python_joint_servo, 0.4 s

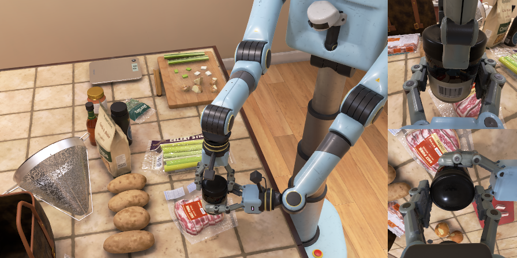R joints 59 -15 38 -8 -97 167, 634 -79 1102, 1 1 -100, -42 91 0, 68. L joints 48 -11 10 97 -55 57, 640 -90 1052, 42 -90 -11, -91 -42 0, 69. Torso joints 662. Camera 1381 370 2062, -62 -43 -66, -56 83 -1
right.servo_j([1.027, -0.266, 0.666, -0.135, -1.690, 2.923])
right.gripper.move(0.068)
left.servo_j([0.845, -0.189, 0.181, 1.689, -0.961, 0.988])
left.gripper.move(0.069)
torso.move(0.662)

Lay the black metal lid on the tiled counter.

right.servo_j([1.025, -0.265, 0.674, -0.132, -1.697, 2.638])
right.gripper.move(0.058)
left.servo_j([0.851, -0.189, 0.169, 1.695, -0.963, 0.981])
left.gripper.move(0.059)
